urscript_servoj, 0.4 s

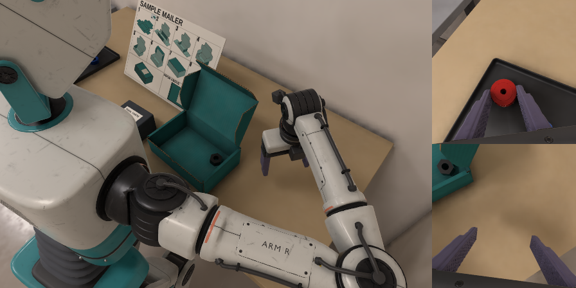R joints 73 84 -64 126 87 -91 1, 382 -364 141, 18 0 -98, 63 -76 11, 100. L joints 89 61 -117 52 97 -34 16, 625 637 29, 53 22 -82, 37 -93 0, 47. Torso joints 312. Base. Camera -92 -424 790, 54 31 -78, 49 -87 0
servoj([1.2768, 1.4640, -1.1187, 2.1914, 1.5249, -1.5819, 0.0160]) # right
rq_move(56) # right
servoj([1.5612, 1.0625, -2.0431, 0.9096, 1.6989, -0.5948, 0.2865]) # left
rq_move(162) # left
set_torso([0.312])
set_base([0.000, 0.000, 0.0000])

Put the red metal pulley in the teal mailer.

servoj([1.2771, 1.4629, -1.1186, 2.1907, 1.5247, -1.5828, 0.0164]) # right
servoj([1.7869, 1.1900, -2.0586, 1.2372, 1.4389, -0.7738, 0.4994]) # left
rq_move(182) # left
set_base([0.000, 0.000, 0.0001])
